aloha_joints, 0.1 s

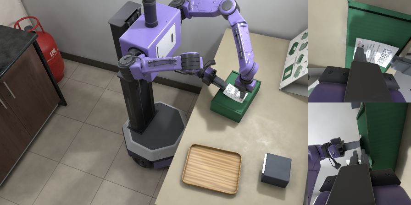R joints 105 -19 47 107 -14 136 6, 453 44 905, 98 -14 -14, -14 0 -99, 12. L joints 108 10 57 74 -40 -80 -16, 561 37 892, 1 0 -100, -100 5 -1, 0. Torso joints 721. Base. Camera 785 -1059 2251, -36 49 -79, 86 51 -7
[1.887, 0.179, 0.994, 1.291, -0.705, -1.405, -0.288, 0.00, 1.838, -0.334, 0.823, 1.873, -0.240, 2.373, 0.098, 0.13, 0.721, 0.000, 0.000, 0.000]

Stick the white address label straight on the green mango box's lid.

[1.877, 0.178, 0.992, 1.286, -0.705, -1.402, -0.293, 0.00, 1.925, -0.366, 0.871, 1.990, -0.205, 2.474, 0.088, 0.23, 0.720, 0.000, 0.000, 0.000]
